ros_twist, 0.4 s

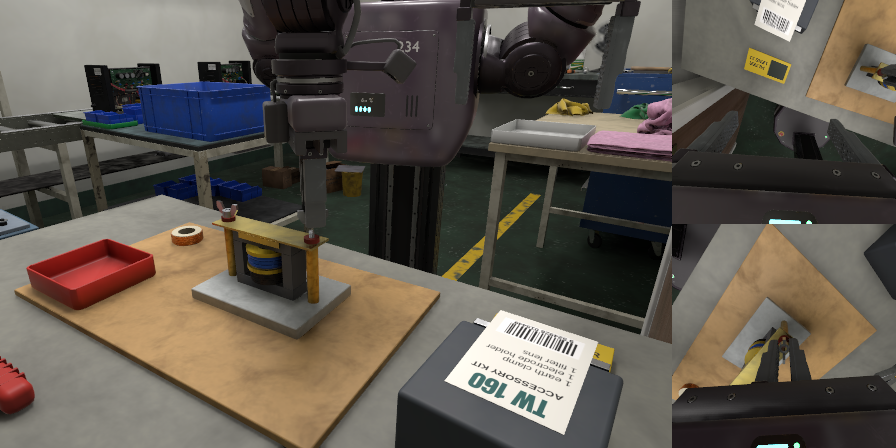R 509 15 130, 0 0 -100, 85 53 0, 12. L 452 211 251, 0 0 -100, 0 -100 0, 110. Base. Camera 916 186 288, -88 -32 -36, -34 94 -1

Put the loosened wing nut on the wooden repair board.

right_twist: {linear: {x: -0.062, y: 0.040, z: -0.011}, angular: {x: 0.00, y: 0.00, z: -0.57}}
right_gripper: {position: 0.000}
left_twist: {linear: {x: 0.000, y: 0.000, z: 0.000}, angular: {x: 0.00, y: 0.00, z: 0.00}}
left_gripper: {position: 0.110}
cmd_vel: {linear: {x: 0.000, y: 0.000}, angular: {z: 0.000}}
